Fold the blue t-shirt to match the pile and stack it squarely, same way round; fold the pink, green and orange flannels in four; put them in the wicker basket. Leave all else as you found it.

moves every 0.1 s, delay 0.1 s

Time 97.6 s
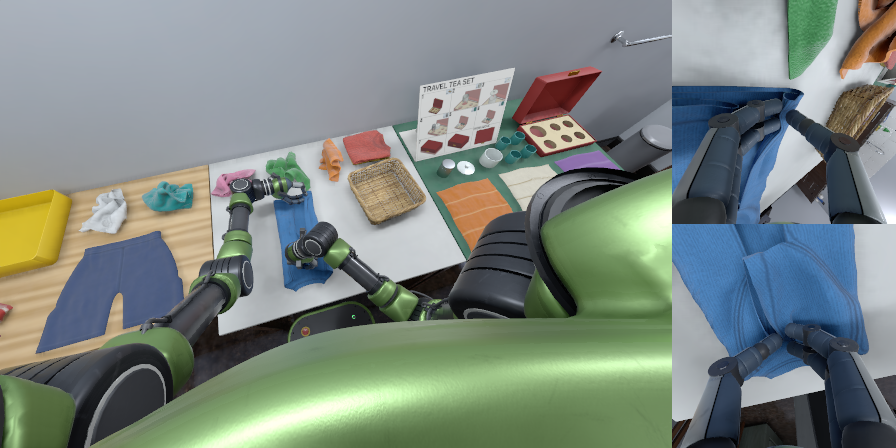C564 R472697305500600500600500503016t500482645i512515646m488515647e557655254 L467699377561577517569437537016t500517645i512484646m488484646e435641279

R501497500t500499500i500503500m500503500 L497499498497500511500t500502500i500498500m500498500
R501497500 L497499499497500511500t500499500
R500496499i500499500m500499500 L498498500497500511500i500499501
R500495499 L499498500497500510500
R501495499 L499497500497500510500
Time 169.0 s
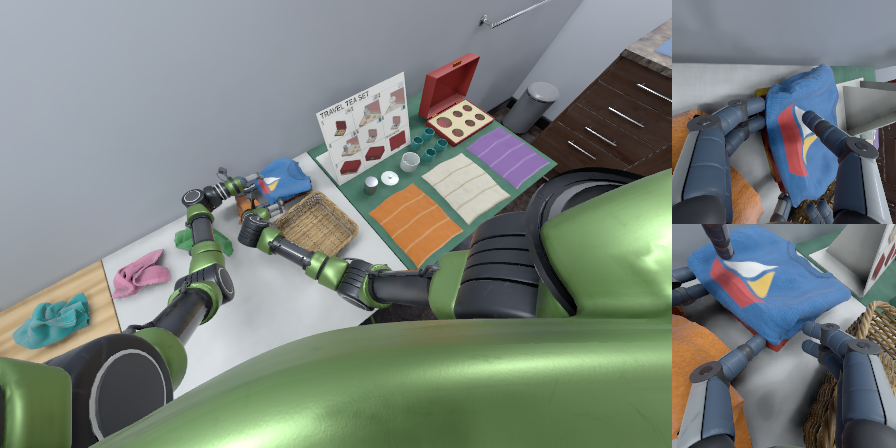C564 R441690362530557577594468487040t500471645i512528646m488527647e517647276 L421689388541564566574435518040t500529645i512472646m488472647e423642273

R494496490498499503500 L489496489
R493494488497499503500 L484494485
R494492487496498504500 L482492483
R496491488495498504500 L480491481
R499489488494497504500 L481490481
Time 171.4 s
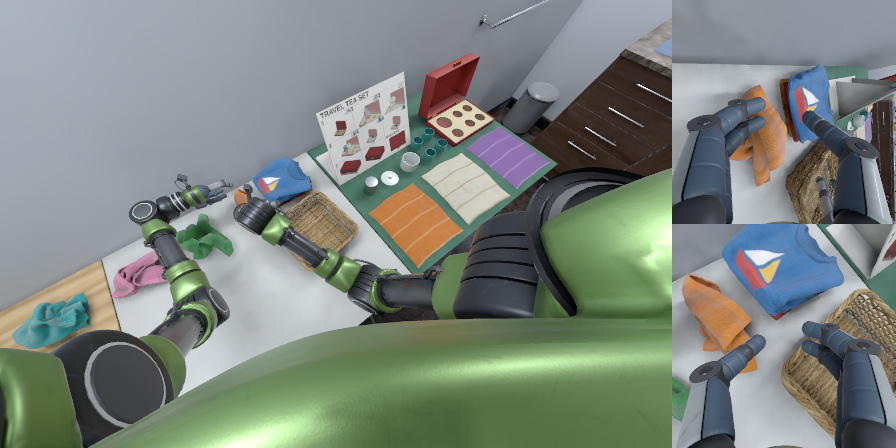C564 R441673348512578561598482505040t500471645i512528646m488527647e524650274 L401673368541564566573435518040t500529645i512472646m488472647e420647260

hold
R500503501501501500500 L503502502
R498508503502501499500 L505506504
R497513506504502499500 L508511508
R495517508506502498500 L510515511
R495520509507503497500 L513518514
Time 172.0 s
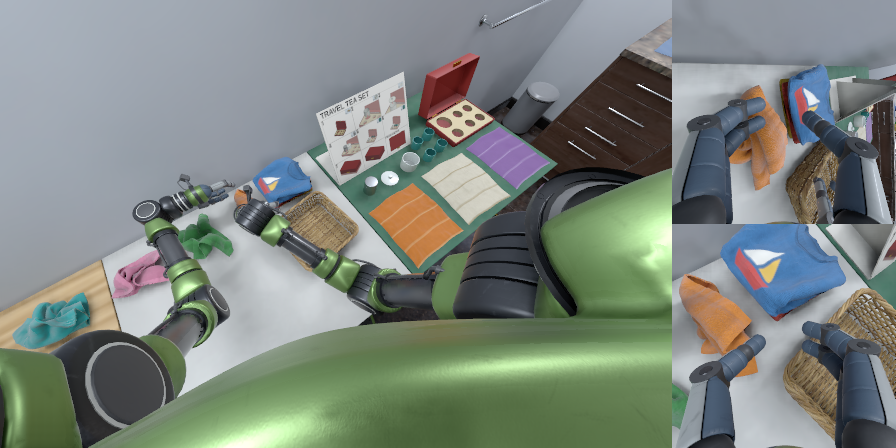C564 R440676350514577563598480502040t500471645i512528646m488527647e523650274 L402675370541564566573435518040t500529645i512472646m488472647e420646262

R495521510508503497500 L515518515
R496520510508503497500 L516517516
R496518510508503497500 L516516516
R497516510508503497500 L517514516
R498514510507503497500 L518512516
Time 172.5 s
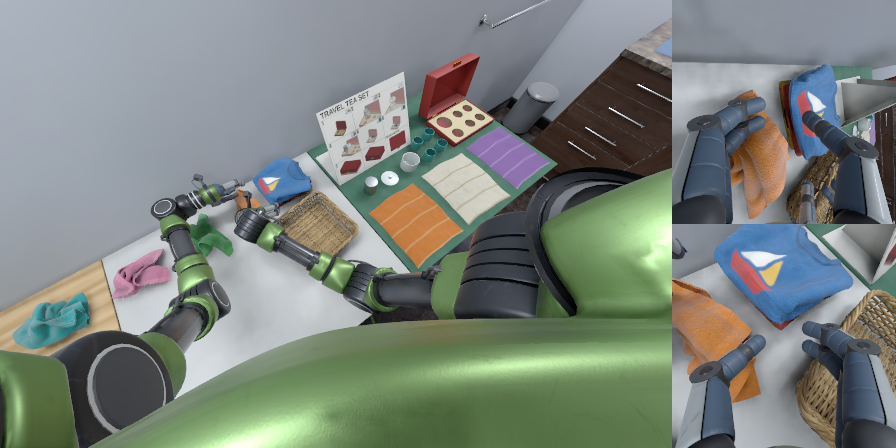C564 R438684354521569570597476495040t500471645i512528646m488527647e520649275 L408683376541564566573435518040t500529645i512472646m488472647e420645266

R499512509507503497500 L519510517
R500510509507503497500 L519508517
R503507510506502497500 L520506517
R506505511505501497500 L520505517
R509504513503501497500 L520504516
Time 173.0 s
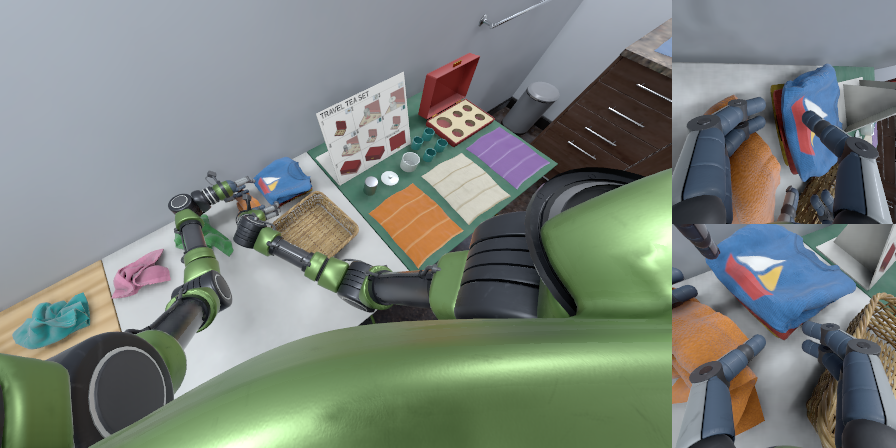C564 R438689359527560575595472489040t500471645i512528646m488527647e517647276 L416687384541564566573435518040t500529645i512472646m488472647e422643271

R511504513503501497500 L519503515
R511502512502501498500 L517501513
R510501509502501498500 L514500510
R507500505
L505499502
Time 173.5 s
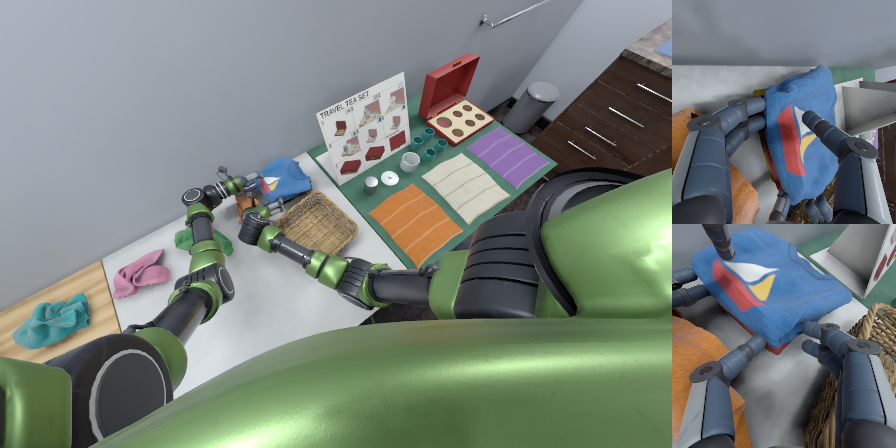C564 R441690364530557577594469487040t500471645i512528646m488527647e517647277 L422689389541564566574435518040t500529645i512472646m488472647e423641274

hold
hold
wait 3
R500500500t500505500i500495500m500495500 L500500499t500495500i500505500m500505500
L499501499
R499500500t500505500m500495500 L499502499t500495500i500505500m500505500
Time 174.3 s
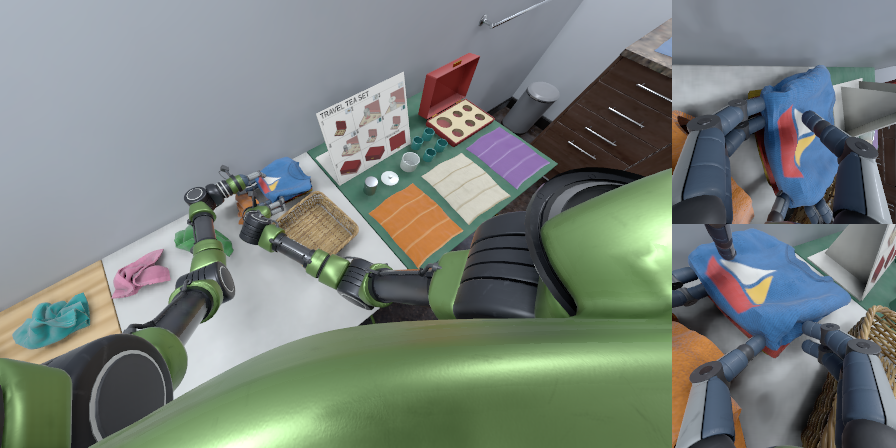C564 R442690365530556577594468486035t500473645i512526646m488525647e517647277 L423689390541564566574435518035t500526645i512474646m488474647e423641275

R498500500t500505500i500496500m500495500 L499501499t500495500i500505500m500505500
R498500500t500505500i500496500m500495500 L499501499t500495500i500505500m500505500
R498501500t500505500i500496500m500495500 L499501499t500495500i500505500m500505500
R498501499t500505500i500496500m500495500 L499502499t500495500i500505500m500505500
R498501500t500505500i500496500m500495500 L498502499t500495500i500505500m500505500
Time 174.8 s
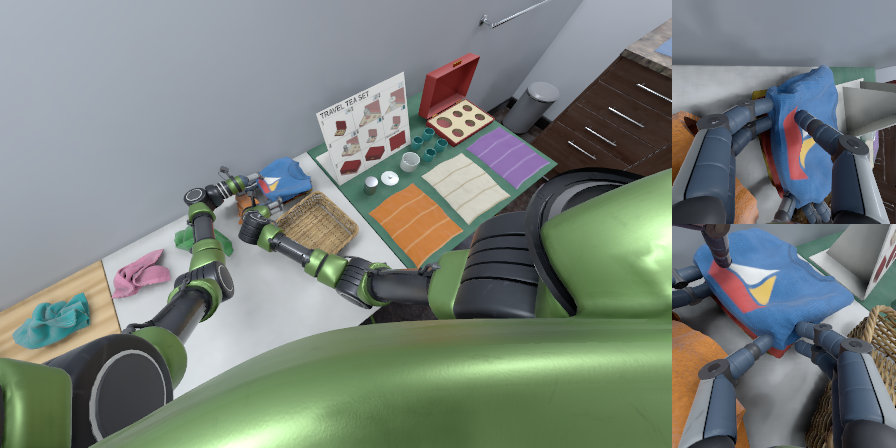C564 R441691365530556577594468486021t500480645i512520646m488518647e516647278 L422690390541564566573435518021t500519645i512481646m488481647e422641275

R498500500t500505500i500496500m500494500 Lt500495500i500505500m500505500
R498500500t500505500i500496500m500494500 L498501499t500495500i500505500m500505500
R498500500t500505500i500496500m500494500 L499501499t500495500i500505500m500505500
R498501500t500505500i500495500m500494500 L499502498t500495500i500505500m500505500
Rt500505500i500495500m500494500 L499502498t500495500i500505500m500506500
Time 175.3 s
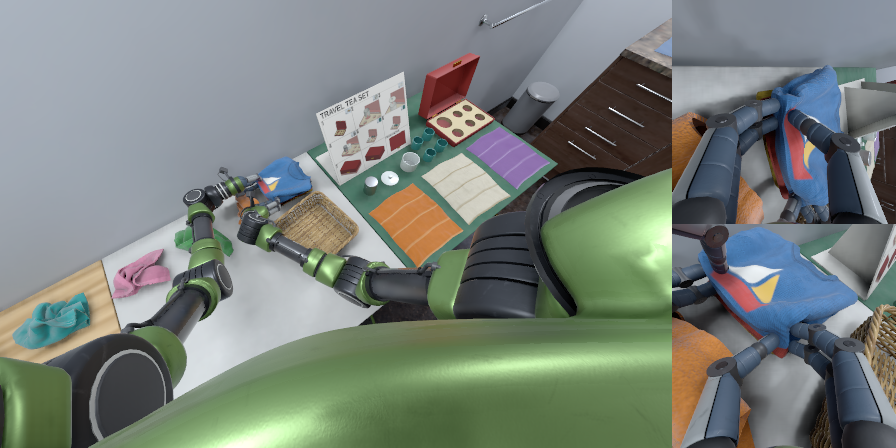C564 R439691365530556577594468486007t500488646i512514646m488510647e515646278 L421691390541564566573435518006t500512645i512488647m488488647e422640276

R499501499t500505500i500495500m500494500 Lt500495500i500505500m500506500
Rt500505500i500495500m500494499 L500500499t500494500i500506500m500506500
Rt500506500i500495500m500494499 Lt500493499i500506499m500507499
Rt500507499i500495500 Lt500498499i500507499m500508499
R501499500t500503499i500494500 Li500508498
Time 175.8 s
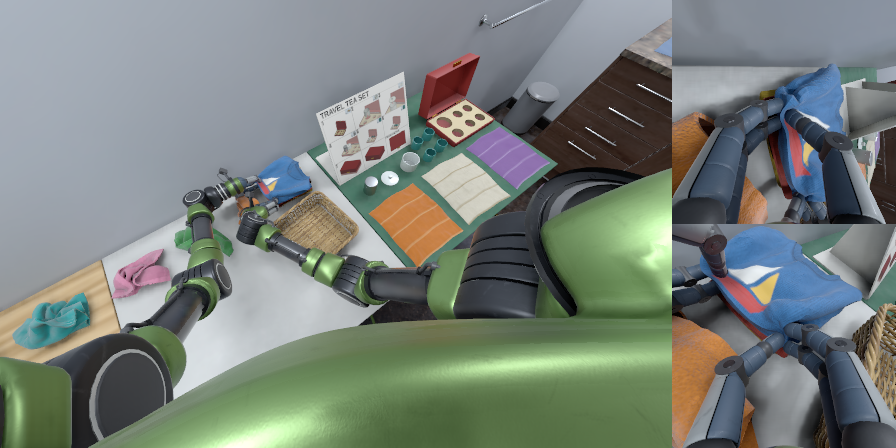C564 R439692365530556577594468486000t500492647i512508647m488506648e514646279 L420692389541564566573435518000t500509647i512492648m488493648e421640276

Ri500493499m500496498 Lt500491496i500507497m500507497
Rt500504498i500495499m500495498 Lt500479490i500513493m500514492
Rt500515493i500491495m500488494 Lt500470483i500520489m500521488
Rt500525486i500483491m500480490 Lt500469480i500523487m500524486
Rt500532480i500477487m500475486 Lt500470481
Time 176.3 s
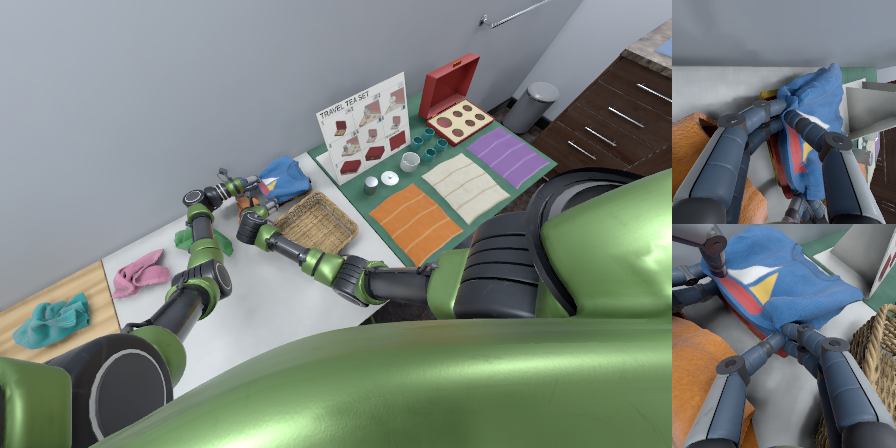C564 R439692365530556577594468486000t500494646i512506647m488504647e514646279 L420692389541564566573435518000t500507646i512495647m488495647e421640276

Rm500475486
Rt500530481
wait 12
R501495500501499501500 L501495500501500500500
R502490500502499501500 L503490501502500501500
R503484501502499502500 L505484502502499502500
R505480502503499502500 L507480504503499502500
R508477504 L510477505
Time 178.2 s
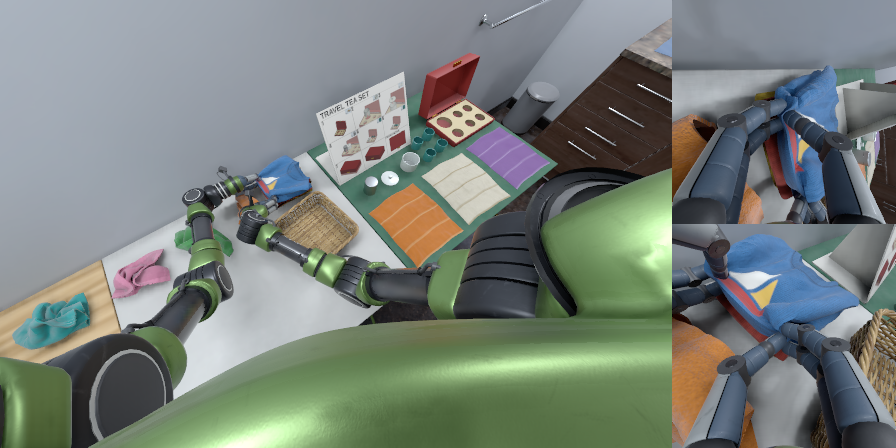C564 R439688366528555578595470487000t500494646i512506647m488504647e516647278 L421688390539563567574435517000t500507646i512495647m488495647e423641274

R511476506502499501500 L512476506502499501500
R514477508502499501500 L514477507502499501500
R516479508 L515478508502499501500
R515482508 L514482507502499501500
R512486506502500501500 L512486506
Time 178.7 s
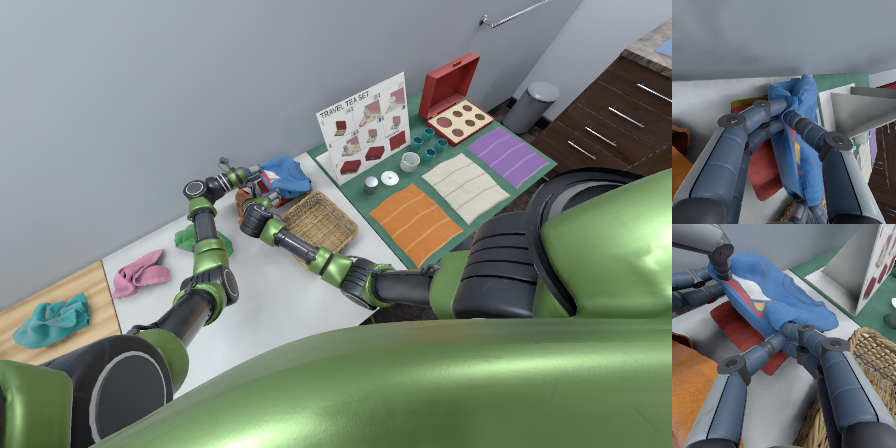C564 R444679369527554580595472487000t500494646i512506647m488504647e520648277 L426679393537561569575436516000t500507646i512495647m488495647e426643273

R509492504501500500500
hold
hold
hold
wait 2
R503494501 L504494501
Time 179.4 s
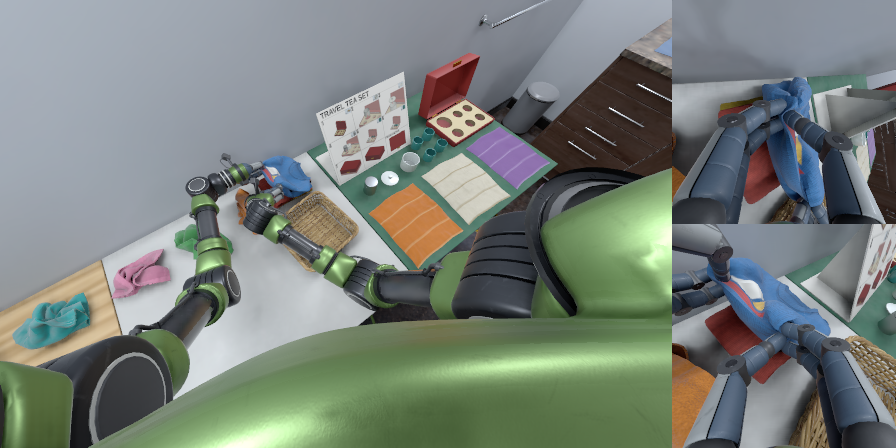C564 R446677370527553581595472487000t500494646i512506647m488504647e521649277 L428677394537561570575436516000t500507646i512495647m488495647e426643273

R507488503 L508488503
R511481505 L512480506
R515475507 L515474507
R517470508 L517469508
R518466509 L517466509
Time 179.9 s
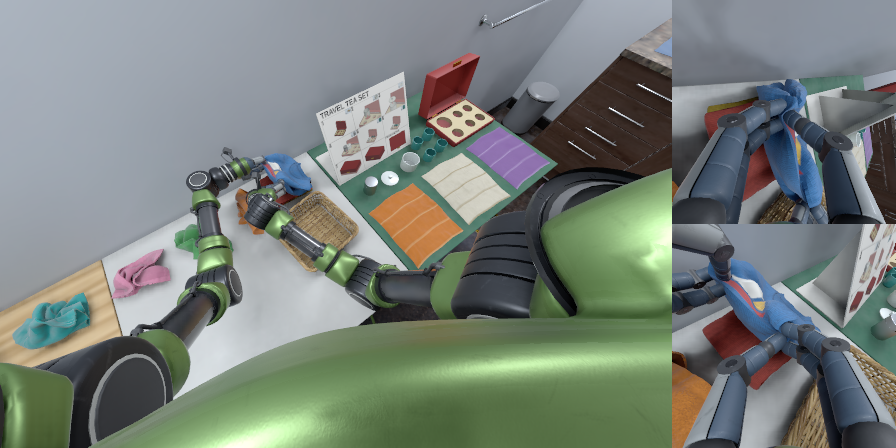C564 R450669372526553581595472487000t500494646i512506647m488504647e523649277 L432669397537561570575436516000t500507646i512495647m488495647e428643274

R517464509 L516464509
R516463509 L516463508
R515462508 L516462508
R514461508 L515460508
R514460507 L514460508
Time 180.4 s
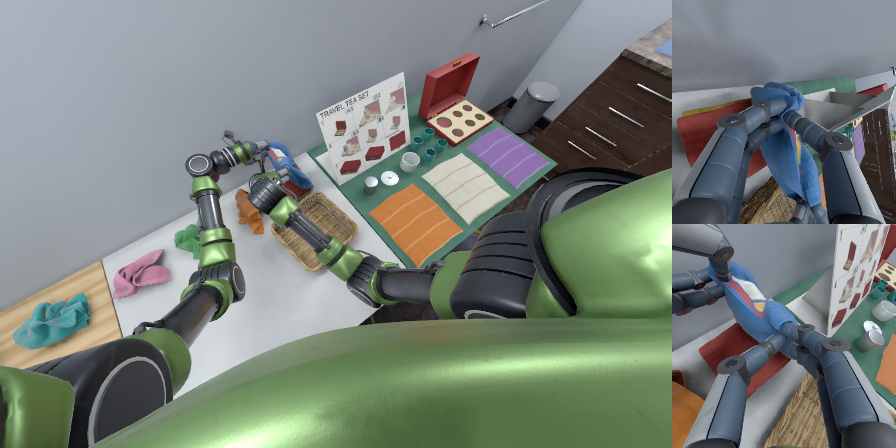C564 R456654376526553581595472487000t500494646i512506647m488504647e523649279 L439654401537561570575436516000t500507646i512495647m488495647e430642276

R512460506 L512460506
R509462503 L509462503
R504463500 L504462499
R496463493 L496462493
R487463487 L487463487
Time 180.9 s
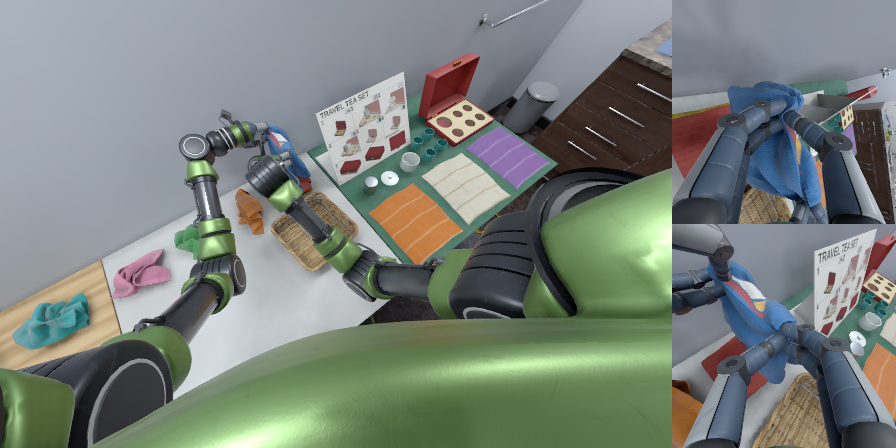C564 R459638377526553581595472487000t500494646i512506647m488504647e520647283 L441638402537561570575436516000t500507646i512495647m488495647e430640280

R480469481 L480469481
R477476478 L477476478
R476485477 L476485477
R475491476 L476491477
R475495476 L475495476
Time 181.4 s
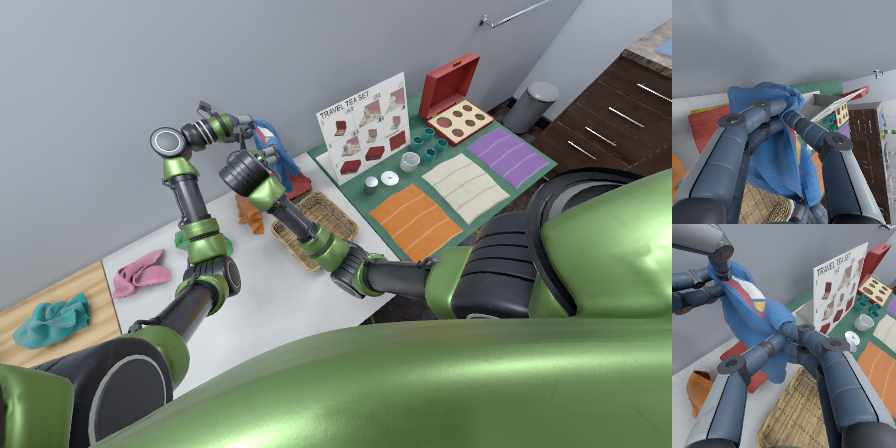C564 R450629369527553581595472487000t500494646i512506647m488504647e512643283 L432629394537561570575436516000t500507646i512495647m488495647e426640277

R474497475 L473497475
R472498474 L472497474
R471497472 L471498473
R471498472 L471498472
R472498473 L472498473
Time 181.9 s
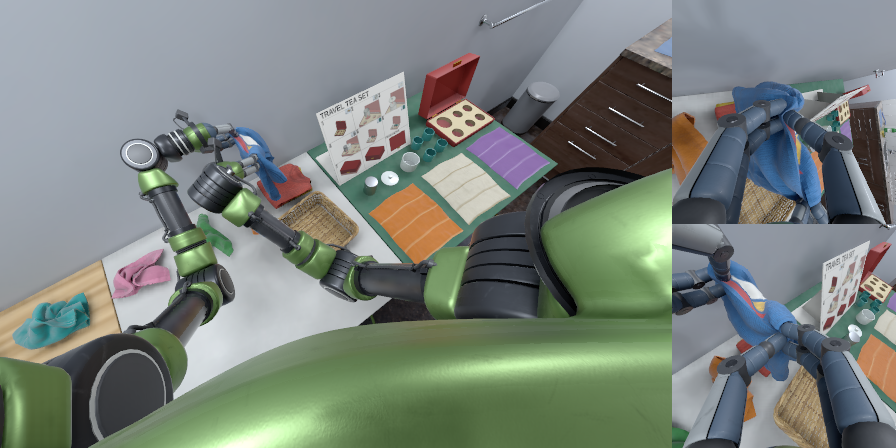C564 R437628358527553581595472487000t500494646i512506647m488504647e505641280 L420628383537561570575436516000t500507646i512495647m488495647e422642272

R477499477 L477498477
R482499481 L482499482
R490499488 L490500489
L496499494
hold
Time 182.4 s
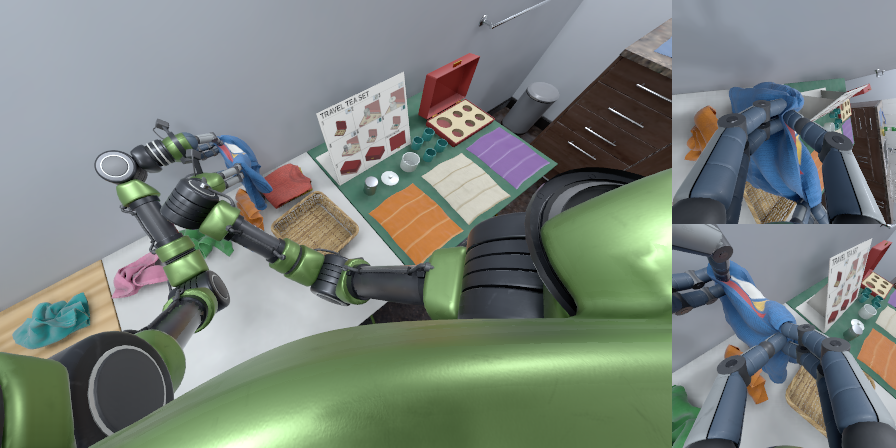C564 R430628352527553581595472487000t500494646i512506647m488503647e501639278 L412628377537561570575436516000t500507646i512495647m488495647e420643269

R501499499
hold
hold
hold
hold
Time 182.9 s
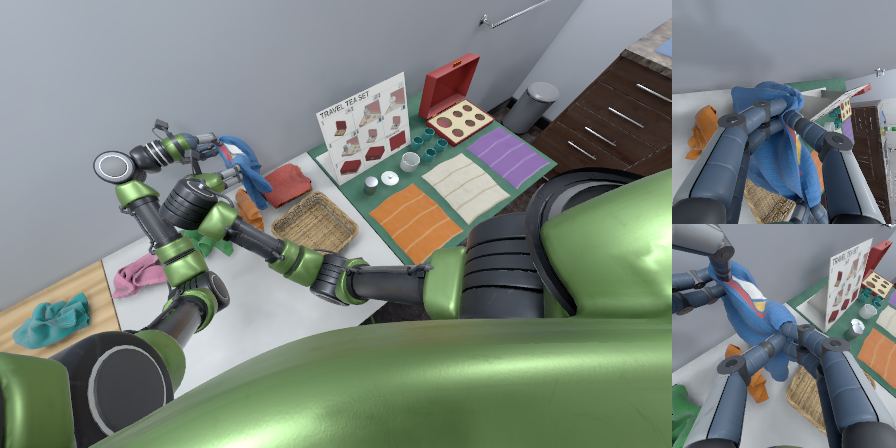C564 R430628352527553581595472487000t500494646i512506647m488503647e501639278 L412628376537561570575436516000t500507646i512495647m488495647e420643269

hold
hold
hold
hold
hold
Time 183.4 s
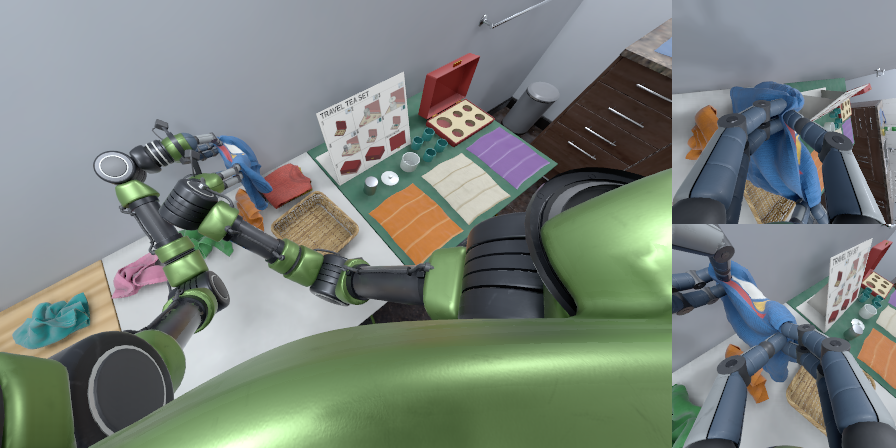C564 R430628352527553581595472487000t500494646i512506647m488504647e501639278 L412628376537561570575436516000t500507646i512495647m488495647e420643269

hold
hold
hold
hold
R501498499 L501498499
